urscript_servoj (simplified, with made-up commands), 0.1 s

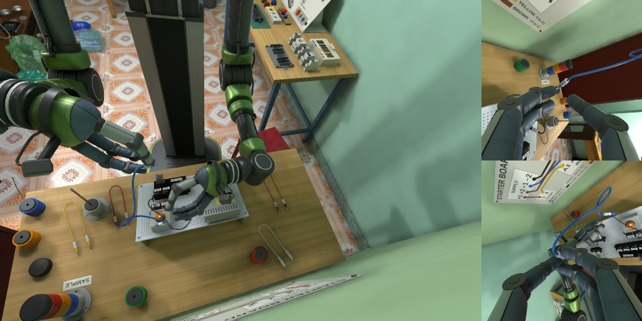R joints -5 18 120 74 -83 140, 532 16 455, 14 69 -71, -13 -70 -70, 0, tips 0 -9 145, 12 8 146, -12 1 144. L joints 6 -1 93 105 -82 62, 553 48 256, 50 -79 -35, -23 -51 83, 16, tips 0 17 145, 12 -17 147, -12 -17 147. Torso joints 715. Base. Camera 733 119 801, -49 16 -86, 9 99 13
right: servoj([-0.0820, 0.3201, 2.1002, 1.2986, -1.4554, 2.4383])
right: rq_move(255)
right: set_thumb([0.000, -0.009, 0.145])
right: set_index([0.012, 0.008, 0.146])
right: set_middle([-0.012, 0.001, 0.144])
left: servoj([0.1061, -0.0105, 1.6165, 1.8378, -1.4259, 1.0879])
left: rq_move(222)
left: set_thumb([0.000, 0.017, 0.145])
left: set_index([0.012, -0.017, 0.147])
left: set_middle([-0.012, -0.017, 0.147])
set_torso([0.715])
set_base([0.000, 0.000, 0.0000])

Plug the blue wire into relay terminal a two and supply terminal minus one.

right: set_thumb([0.000, -0.005, 0.143])
right: set_index([0.012, -0.001, 0.142])
right: set_middle([-0.012, 0.000, 0.144])
left: servoj([0.0790, 0.0338, 1.5946, 1.7935, -1.4115, 1.1501])
left: set_index([0.012, -0.016, 0.146])
set_base([0.000, 0.000, 0.0001])
